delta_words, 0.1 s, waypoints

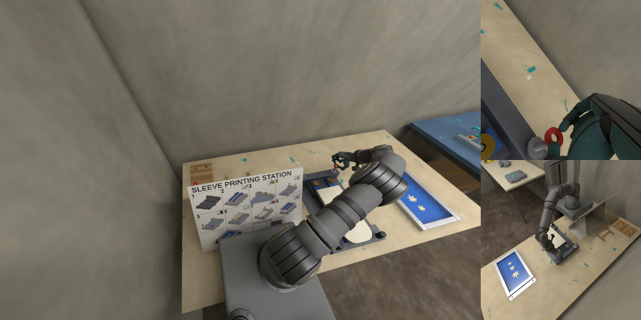R 486 641 496, 0 100 0, -37 0 93, 9, tips 15 23 91, 15 53 92, 5 37 56. Base. Camera 737, 0 77 64, 100 0 0

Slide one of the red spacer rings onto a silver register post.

R down 19 tipaway 0 close 4t500503499i500497498m500500500 B500500500
